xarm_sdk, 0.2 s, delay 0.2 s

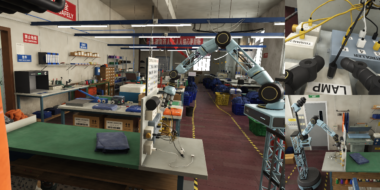R 746 -354 343, 25 -2 -97, 6 100 0, 28, tips 0 -26 176, 30 125 157, 0 25 178, -30 124 158. Base. Camera 876 1412 702, 4 -99 -15, -100 -5 3
arm.set_servo_cartesian([746.1, -354.4, 343.3, -179.8, 14.4, 176.6])
arm.set_gripper_position(155)
arm.move_thumb(0.0, -26.4, 175.6)
arm.move_index(30.3, 124.9, 156.9)
arm.move_middle(0.0, 24.7, 177.9)
arm.move_ring(-30.3, 123.8, 157.7)
base.move(0.0, 0.0, 0.0)

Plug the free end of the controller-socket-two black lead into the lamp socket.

arm.set_servo_cartesian([743.0, -354.7, 341.2, -179.9, 18.1, 174.7])
arm.set_gripper_position(159)
arm.move_thumb(0.0, -26.3, 175.2)
arm.move_index(30.3, 125.4, 156.3)
arm.move_middle(0.0, 25.0, 177.5)
arm.move_ring(-30.3, 124.5, 157.0)
